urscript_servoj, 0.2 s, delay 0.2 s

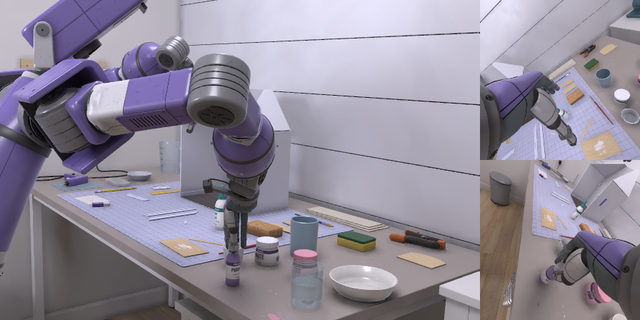R joints -26 117 27 118 111 -21 -31, 437 -213 95, 0 0 -100, 50 87 0, 16, tips 15 31 124, 21 61 125, 4 64 125, -12 56 122. L joints 127 30 -72 106 65 -98 70, 540 47 335, 0 0 -100, -100 0 0, 96, tips 15 12 123, 21 -106 124, 4 -106 125, -13 -107 122. Torso joints 388. Camera -282 -1177 482, 60 79 -16, 80 -60 3
servoj([-0.4611, 2.0406, 0.4779, 2.0633, 1.9381, -0.3605, -0.5417]) # right
rq_move(212) # right
set_thumb([0.015, 0.031, 0.124]) # right
set_index([0.021, 0.061, 0.125]) # right
set_middle([0.004, 0.064, 0.125]) # right
set_ring([-0.012, 0.056, 0.122]) # right
servoj([2.2082, 0.5175, -1.2623, 1.8448, 1.1420, -1.7146, 1.2251]) # left
rq_move(0) # left
set_thumb([0.015, 0.012, 0.123]) # left
set_index([0.021, -0.106, 0.124]) # left
set_middle([0.004, -0.106, 0.125]) # left
set_ring([-0.013, -0.107, 0.122]) # left
set_torso([0.388])

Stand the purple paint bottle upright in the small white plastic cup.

servoj([-0.3823, 2.0461, 0.4767, 2.0853, 1.9441, -0.4064, -0.4839]) # right
rq_move(252) # right
set_thumb([0.016, 0.040, 0.122]) # right
set_index([0.021, 0.056, 0.124]) # right
set_middle([0.004, 0.061, 0.124]) # right
